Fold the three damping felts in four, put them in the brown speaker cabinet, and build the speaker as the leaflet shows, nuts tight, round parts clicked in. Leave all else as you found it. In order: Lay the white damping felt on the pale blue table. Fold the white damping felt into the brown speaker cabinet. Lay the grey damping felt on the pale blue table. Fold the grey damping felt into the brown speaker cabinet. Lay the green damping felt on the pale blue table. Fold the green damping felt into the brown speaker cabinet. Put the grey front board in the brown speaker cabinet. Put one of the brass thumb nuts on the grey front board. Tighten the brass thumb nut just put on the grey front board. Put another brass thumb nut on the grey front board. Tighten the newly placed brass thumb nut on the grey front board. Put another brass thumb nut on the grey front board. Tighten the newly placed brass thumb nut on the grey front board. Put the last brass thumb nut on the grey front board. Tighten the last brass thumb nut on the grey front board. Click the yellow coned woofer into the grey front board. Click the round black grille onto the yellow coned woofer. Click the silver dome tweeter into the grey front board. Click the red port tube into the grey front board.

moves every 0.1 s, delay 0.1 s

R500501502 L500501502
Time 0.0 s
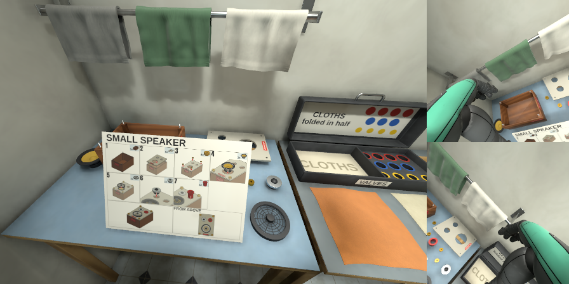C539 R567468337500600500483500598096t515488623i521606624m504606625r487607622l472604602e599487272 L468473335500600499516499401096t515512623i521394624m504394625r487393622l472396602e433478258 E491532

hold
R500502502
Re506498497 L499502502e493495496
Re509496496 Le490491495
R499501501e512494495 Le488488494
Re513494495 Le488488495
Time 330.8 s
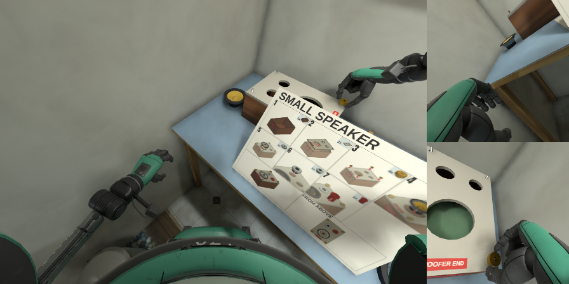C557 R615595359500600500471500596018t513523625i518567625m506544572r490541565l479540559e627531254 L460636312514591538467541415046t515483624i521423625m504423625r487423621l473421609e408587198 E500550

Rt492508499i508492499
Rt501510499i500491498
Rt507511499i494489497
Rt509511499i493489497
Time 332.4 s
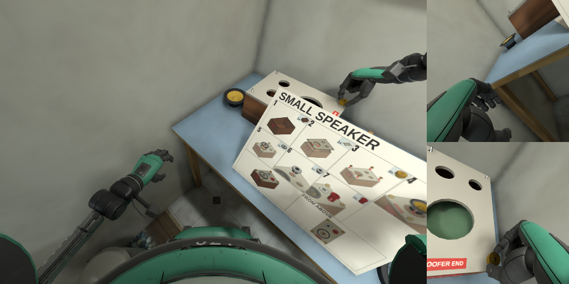C557 R615595359500600500471500596011t516527625i515562625m506544572r490541565l479540559e627531254 L460636312514591538467541415046t515483624i521423625m504423625r487423621l473421609e408587198 E500550

Rt493497500i505503500
Rt487502500i512498500
Rt484506500i515494500
Rt488508500i511492500
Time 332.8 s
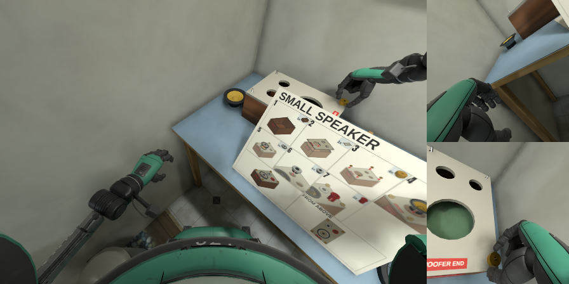C557 R615595359500600500471500596018t510523625i521567625m506544572r490541565l479540559e627531254 L460636312514591538467541415046t515483624i521423625m504423625r487423621l473421609e408587198 E500550

Rt497509499i503492499
Rt505511499i496490498
Rt509512499i493489497
Rt510507500i495493498
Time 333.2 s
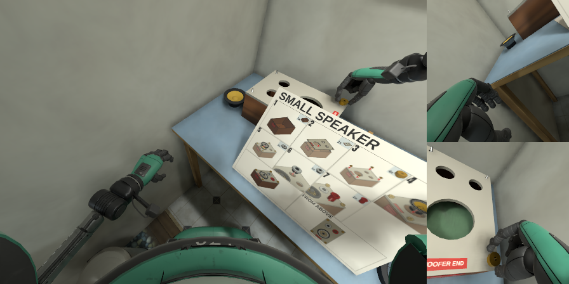C557 R615595359500600500471500596003t501533624i530556625m506544572r490541565l479540559e627531254 L460636312514591538467541415046t515483624i521423625m504423625r487423621l473421609e408587198 E500550

hold
Rt510506499i495494498
Rt511506498i495495497
Rt512507498i494494497
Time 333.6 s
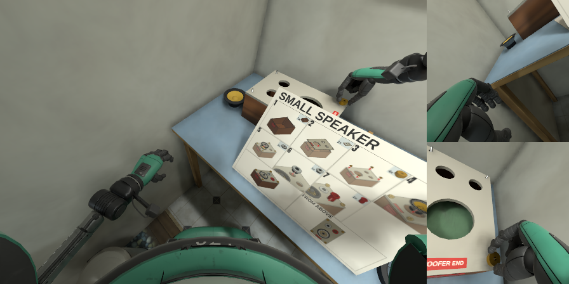C557 R615595359500600500471500596003t503532625i527556625m506544572r490541565l479540559e627531254 L460636312514591538467541415046t515483624i521423625m504423625r487423621l473421609e408587198 E500550

Rt512508497i494494496
Rt512509497i494493497
Rt511510497i495492497
Rt509511497
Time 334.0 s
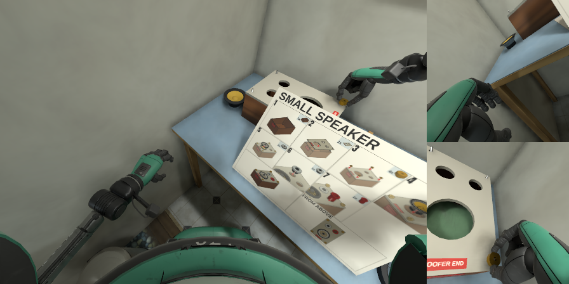C557 R615595359500600500471500596010t510528624i520561625m506544572r490541565l479540559e627531254 L460636312514591538467541415046t515483624i521423625m504423625r487423621l473421609e408587198 E500550

Rt504499500i497502500
Rt503496500i498505500
Rt502495500i499505500
Rt497496500i503503500
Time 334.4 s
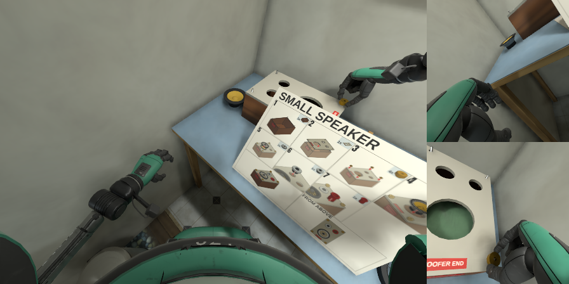C557 R615595359500600500471500596013t516526624i515564625m506544572r490541565l479540559e627531254 L460636312514591538467541415046t515483624i521423625m504423625r487423621l473421609e408587198 E500550

Rt489500500i509500500
Rt484505500i514496500
Rt485508500i514493500
Rt493509500i507492500
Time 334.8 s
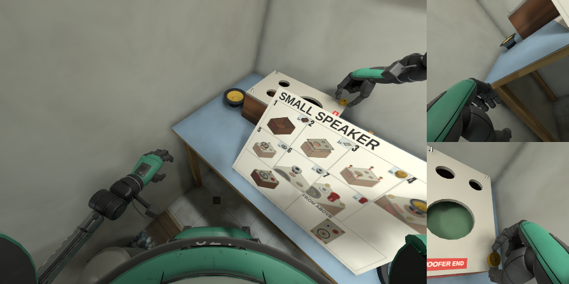C557 R615595359500600500471500596016t506524625i524566625m506544572r490541565l479540559e627531254 L460636312514591538467541415046t515483624i521423625m504423625r487423621l473421609e408587198 E500550

Rt503510499i499490498
Rt508511499i493488497
Rt511507499
hold
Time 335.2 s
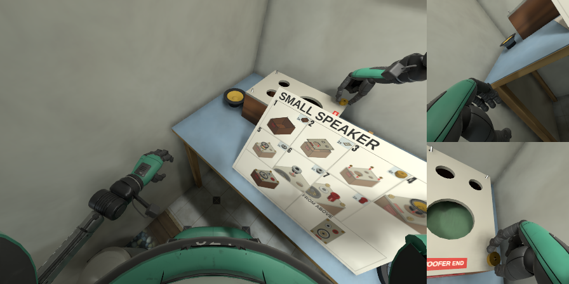C557 R615595359500600500471500596002t501533624i529555624m506544572r490541565l479540559e627531254 L460636312514591538467541415046t515483624i521423625m504423625r487423621l473421609e408587198 E500550

Rt510506499i495494497
Rt510506499i494494497
Rt511507498i493494496
Rt512508498i493494497
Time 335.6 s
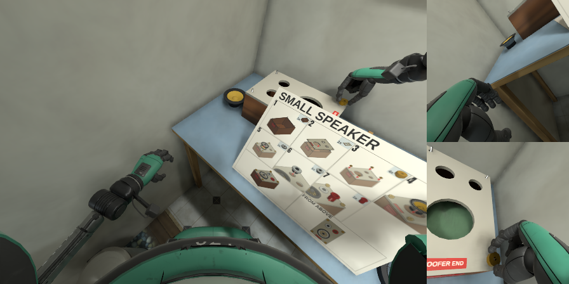C557 R615595359500600500471500596005t504531624i526557625m506544572r490541565l479540559e627531254 L460636312514591538467541415046t515483624i521423625m504423625r487423621l473421609e408587198 E500550

Rt513509498i494493497
Rt512510497i495491497
Rt510511497
Rt504500499i497501500
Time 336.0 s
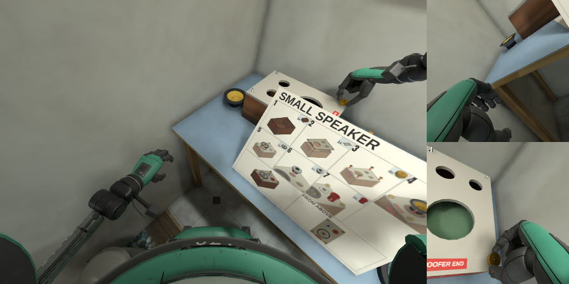C557 R615595359500600500471500596011t512527625i518562625m506544572r490541565l479540559e627531254 L460636312514591538467541415046t515483624i521423625m504423625r487423621l473421609e408587198 E500550

Rt502497500i499503500
Rt501495500i499505500
Rt499496500i501504500
Rt492498500i507502500
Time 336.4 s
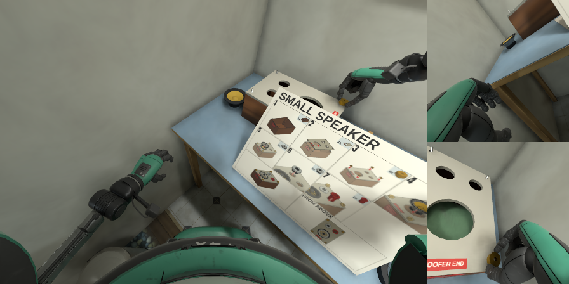C557 R615595359500600500471500596015t517525625i515565625m506544572r490541565l479540559e627531254 L460636312514591538467541415046t515483624i521423625m504423625r487423621l473421609e408587198 E500550

Rt486503500i513497500
Rt484507500i515493500
Rt489509499i509492499
Rt498510500i501491499
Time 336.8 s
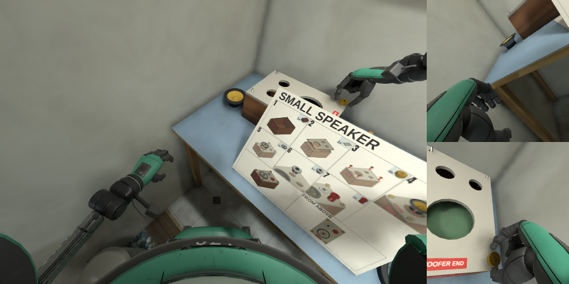C557 R615595359500600500471500596014t503525625i528564626m506544572r490541565l479540559e627531254 L460636312514591538467541415046t515483624i521423625m504423625r487423621l473421609e408587198 E500550

Rt506511499i494489497
Rt509511499i493489497
Rt510507499i495493498
Rt510506499i495494498
